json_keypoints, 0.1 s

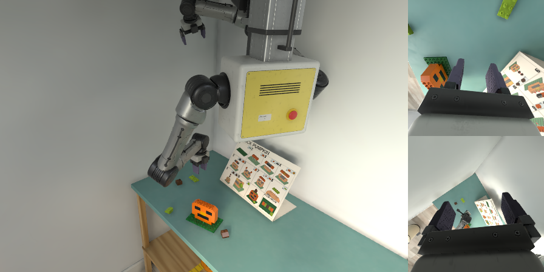R 548 118 806, 45 -27 -85, -2 -95 30, 94. L 319 147 156, -1 0 -100, 46 -89 -1, 46. Base. Camera -818 513 947, 85 -29 -44, -31 -95 2
{"right": {"points": [493.6, 151.1, 907.9, 549.0, 172.5, 789.1, 546.9, 63.8, 823.1]}, "left": {"points": [319.8, 146.7, 275.6, 333.9, 117.6, 155.4, 303.3, 176.0, 155.8]}, "base": [0.0, 0.0, 0.000]}

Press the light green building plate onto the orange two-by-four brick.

{"right": {"points": [493.7, 151.0, 907.9, 549.1, 172.5, 789.1, 547.0, 63.7, 823.1]}, "left": {"points": [386.1, 145.0, 266.0, 399.7, 114.9, 146.1, 372.4, 174.9, 146.0]}, "base": [-0.1, -0.1, 0.000]}
